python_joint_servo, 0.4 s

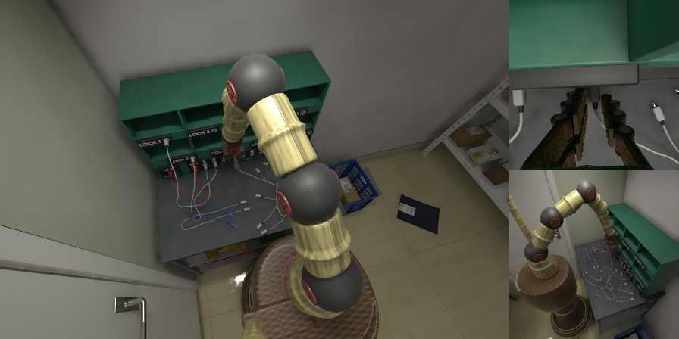R joints -13 42 16 101 -19 9 32, 632 120 889, 22 0 -98, 0 -100 0, 19. Torso joints 350. Base. Camera 45 176 1825, 48 -13 -87, -26 -97 0
arm.servo_j([-0.219, 0.729, 0.273, 1.771, -0.338, 0.155, 0.551])
arm.gripper.move(0.019)
torso.move(0.350)
base.move(0.000, 0.000, 0.000)

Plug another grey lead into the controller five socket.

arm.servo_j([-0.222, 0.700, 0.277, 1.797, -0.339, 0.155, 0.553])
arm.gripper.move(0.025)
